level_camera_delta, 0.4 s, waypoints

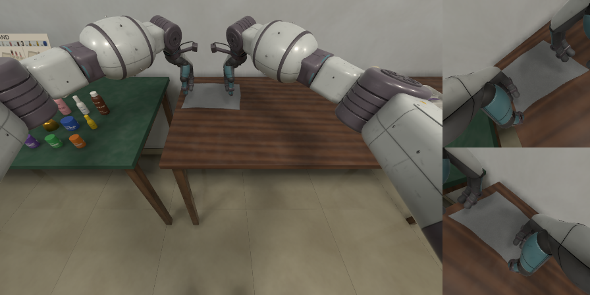R 41 418 732, 2 98 -20, -11 20 97, 40, tips 21 28 153, 30 88 154, 6 88 154. L -159 416 732, -2 98 -21, -10 -21 -97, 39, tips 21 -28 153, 30 -88 155, 6 -88 155. Base. Head 0 49. Camera 1321, 0 75 66, 100 0 0

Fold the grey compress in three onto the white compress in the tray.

R499536503500500500501t500500500i500500500m500499500 L499537511500501500500t500500500i500501500m500500500 B500500500 E500500
